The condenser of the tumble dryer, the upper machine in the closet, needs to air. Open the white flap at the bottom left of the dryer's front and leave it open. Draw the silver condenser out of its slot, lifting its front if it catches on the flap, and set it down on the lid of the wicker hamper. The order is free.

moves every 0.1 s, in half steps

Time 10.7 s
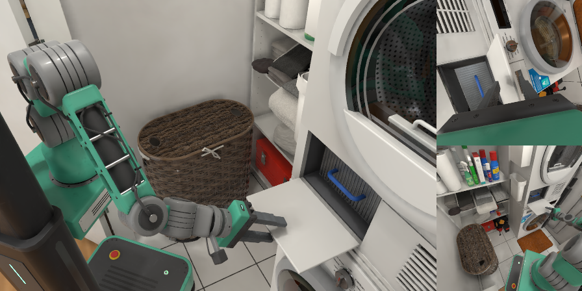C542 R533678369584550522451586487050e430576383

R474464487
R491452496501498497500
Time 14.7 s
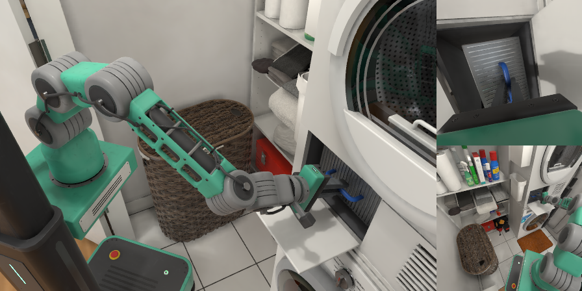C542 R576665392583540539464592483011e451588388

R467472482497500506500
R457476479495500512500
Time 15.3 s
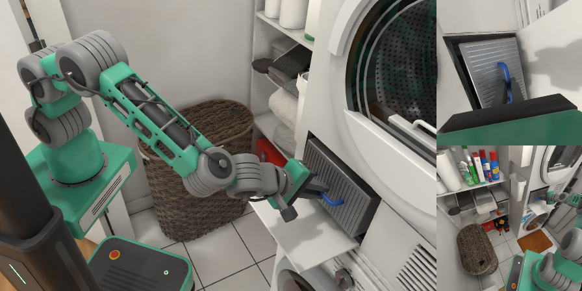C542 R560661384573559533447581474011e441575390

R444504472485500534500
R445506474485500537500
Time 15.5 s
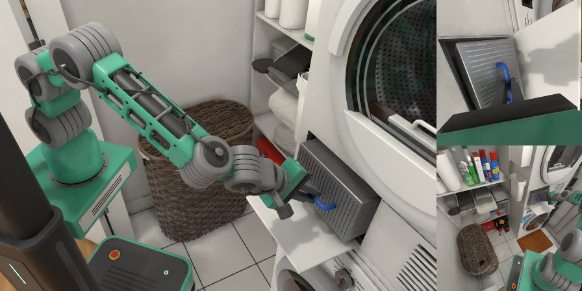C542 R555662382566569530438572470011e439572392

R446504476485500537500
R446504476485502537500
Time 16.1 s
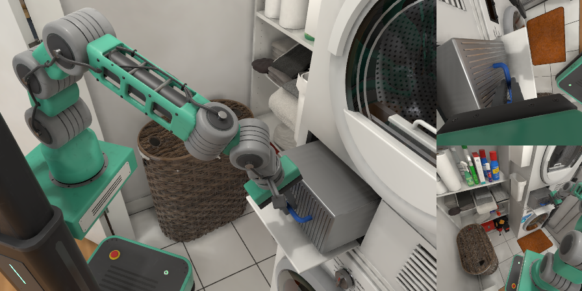C542 R539664374536592517417540461011e436567396

R452504477486502531500
R459506482489500525500
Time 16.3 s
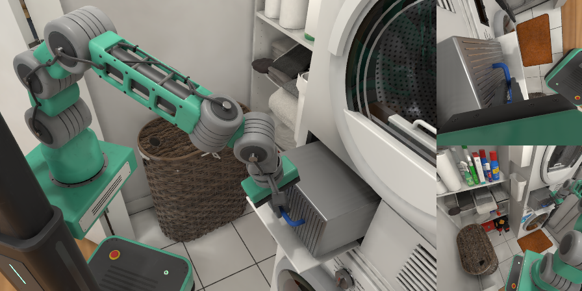C542 R534664372527595512414530460011e437567397

R467510487491500519510
R479510492495500512506
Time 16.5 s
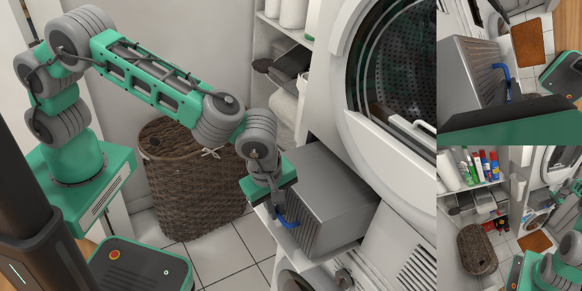C542 R532664371523597510412525459011e437566398

hold
hold
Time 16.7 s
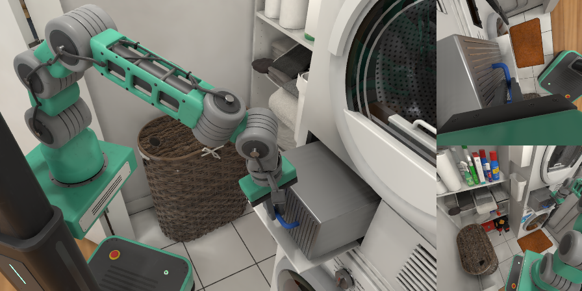C542 R531664371522597510412524459012e437566398

hold
hold
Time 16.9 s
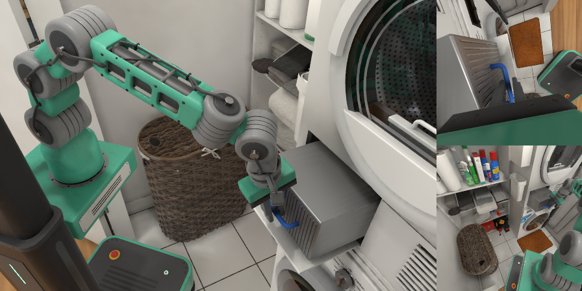C542 R531665371521597510412523459018e437566398

R500506500
R503518501
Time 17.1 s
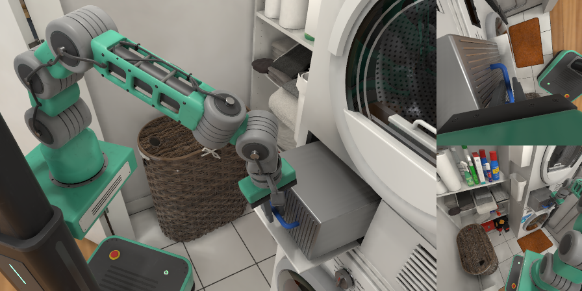C542 R531665371521597510412523459018e437567398

R506530503
R506536503
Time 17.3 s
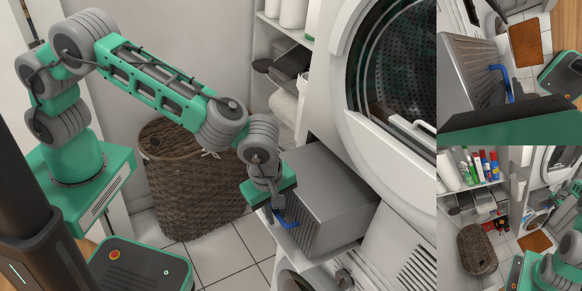C542 R532669371521597510412523459017e438568398

R505528504
R503516501500500500482
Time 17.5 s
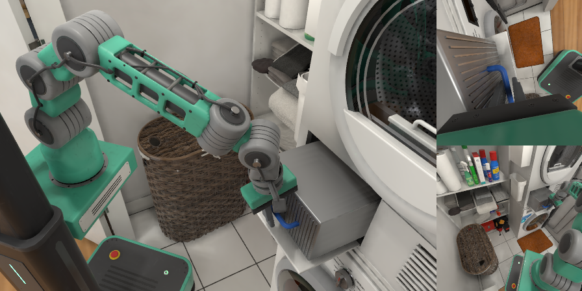C542 R532671371521597510412523459018e439569398

R501506502
R500502500
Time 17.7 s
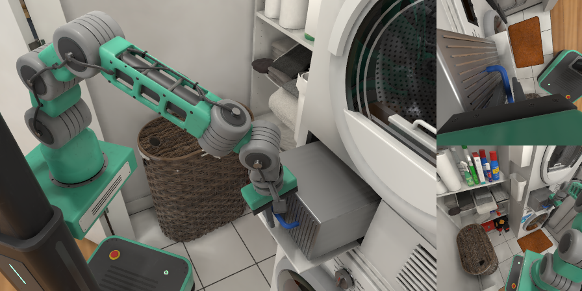C542 R532672371520597510412522459017e440569397

hold
hold
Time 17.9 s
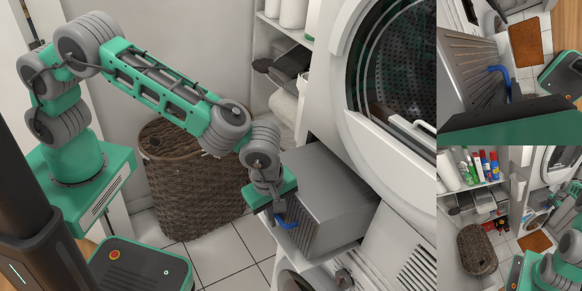C542 R532671371520597510412523459011e440569398

hold
R495496499
R487490494
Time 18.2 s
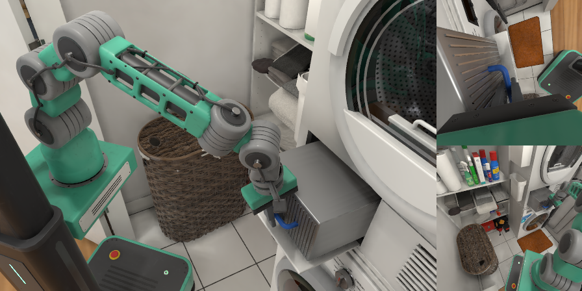C542 R532671371520597510412523459011e440569398

R477480488
R468466484501500497500
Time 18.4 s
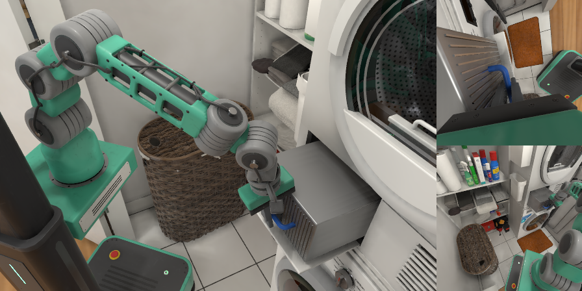C542 R530670370520597510412522459011e438568398

R456460480
R443458473
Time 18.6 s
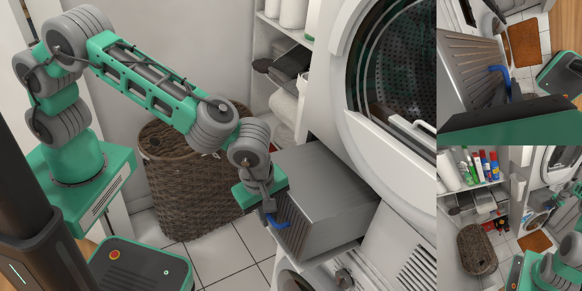C542 R527668369521597510412523459011e434565398

R435460468499502498500
R430464464501502497500
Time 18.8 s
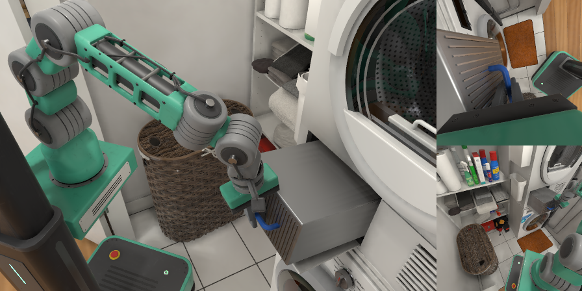C542 R519664365517598508411519459011e430563399

R428464464501500495500
R427464462
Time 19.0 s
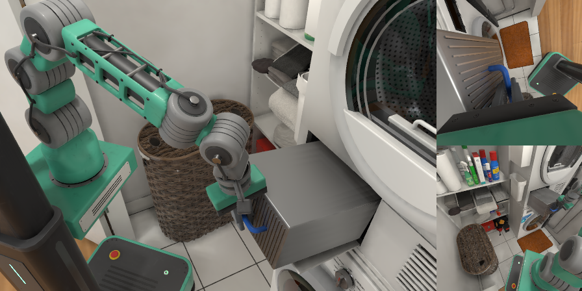C542 R511662362516598508411517458011e426561400

R428464464
R429466465
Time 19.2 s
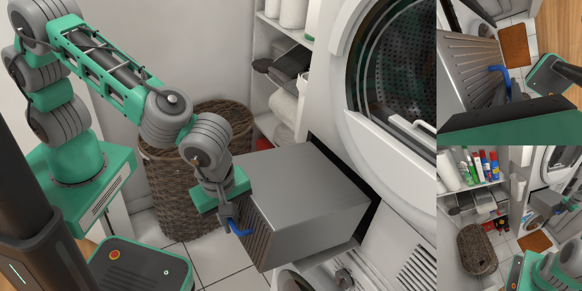C542 R503659358516598508411518458011e421558401

R437470467
R453474474503502489500
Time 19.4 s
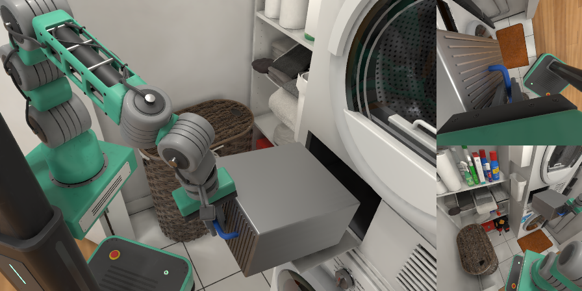C542 R496657355516598508411518458011e416557402

R472482484
R490486492
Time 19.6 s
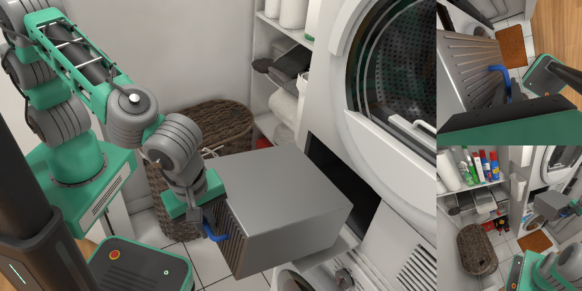C542 R492655353516598508411518459011e414556403

hold
hold
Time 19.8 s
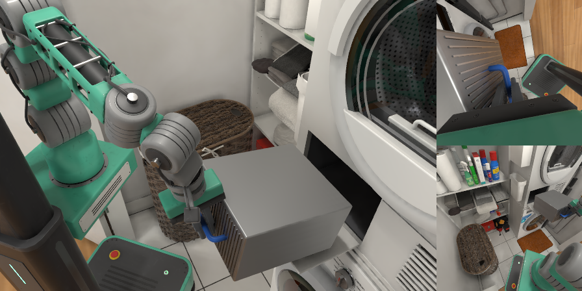C542 R492655353516598507411517459011e414556403

R503492501506500487500
R501492502507500484500
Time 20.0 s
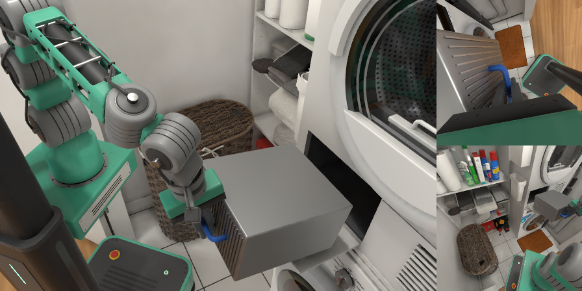C542 R492655353517598508411518459011e414556403

R502494499507500484500
R502494499
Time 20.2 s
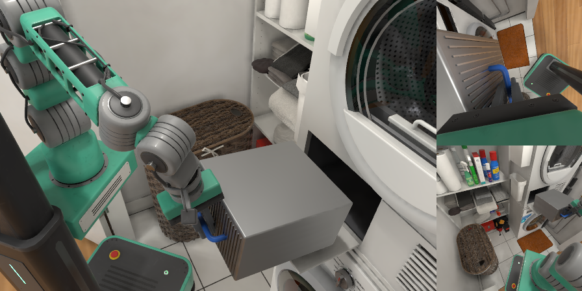C542 R492655353519598509411521459011e413556403

hold
hold
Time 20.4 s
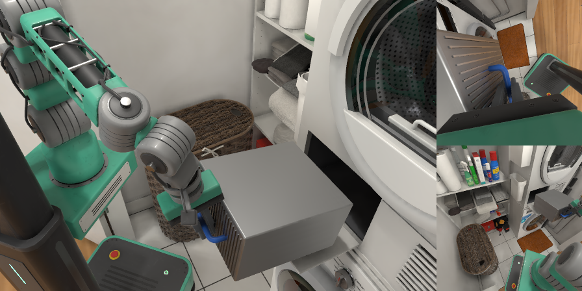C542 R492655353519598509411521459011e414556403

R501492502505500488500
R498492504505498488500
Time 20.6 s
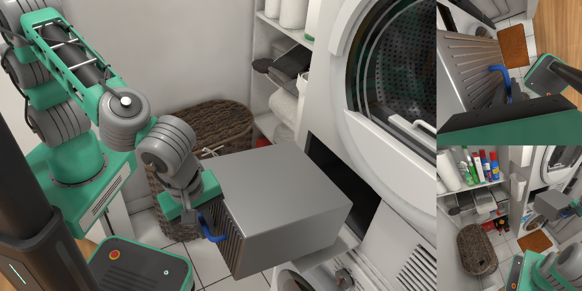C542 R492655353519598509411521459011e413556403

R494494510505492488500
R486494524506484490500
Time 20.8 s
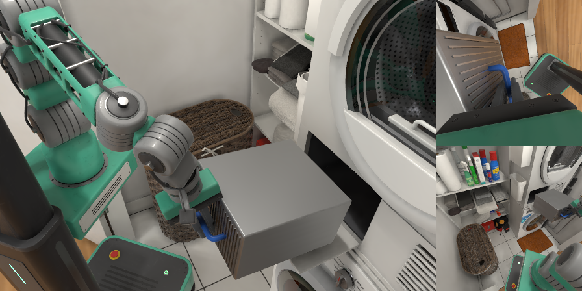C542 R491655353520598510412522457011e413556403

R477494539504474491500
R468492549503468489500
